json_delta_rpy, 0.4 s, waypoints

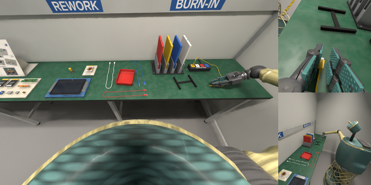R 618 -619 38, 10 80 -59, 99 -13 -1, 19. Base. Camera 123 -17 609, 58 1 -81, 0 -100 -1

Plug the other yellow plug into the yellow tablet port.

{"arm": {"position": {"x": 0.1, "y": -0.7, "z": -7.9}, "rotation": {"roll": -0.1, "pitch": 0.0, "yaw": 0.0}}, "base": {"forward": -0.1, "left": 0.0, "turn_left": 0.0}}
